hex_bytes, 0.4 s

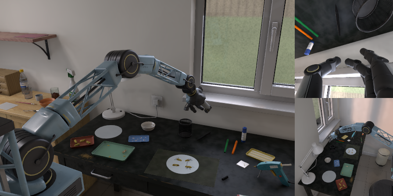R 320 686 1495, 48 78 40, -61 -3 79, 11, tips 0 -21 174, 30 59 186, 0 13 171, -30 59 186. Camera 865, -1 37 93, 100 3 0

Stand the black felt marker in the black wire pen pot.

88973EA0C7DE8CD7A6E3D8007EC80580079880180081B81A800798801
